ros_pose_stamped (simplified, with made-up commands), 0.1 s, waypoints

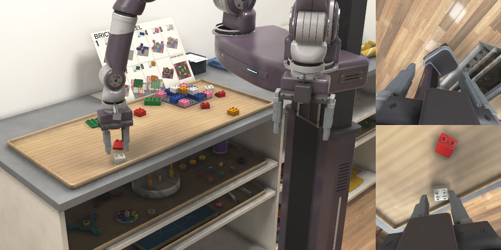R 445 -201 54, 0 0 -100, -100 4 -1, 44. L 188 337 280, 1 1 -100, 71 -71 0, 94. Base. Camera 837 1161 742, -38 -83 -40, -91 42 -1
right_pose: {position: {x: 0.4453, y: -0.2015, z: 0.0544}, orientation: {x: -0.694, y: 0.720, z: -0.003, w: 0.000}}
right_gripper: {position: 0.0444}
left_pose: {position: {x: 0.1884, y: 0.3373, z: 0.2800}, orientation: {x: -0.924, y: -0.383, z: -0.004, w: 0.002}}
left_gripper: {position: 0.0940}
base: {forward: 0.0000, left: 0.0000, turn_left: 0.000}

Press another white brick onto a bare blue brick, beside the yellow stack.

right_pose: {position: {x: 0.4403, y: -0.2005, z: 0.0336}, orientation: {x: -0.664, y: 0.747, z: 0.000, w: 0.002}}
left_pose: {position: {x: 0.1885, y: 0.3376, z: 0.2798}, orientation: {x: -0.925, y: -0.379, z: -0.006, w: 0.001}}
base: {forward: 0.0001, left: 0.0001, turn_left: 0.000}
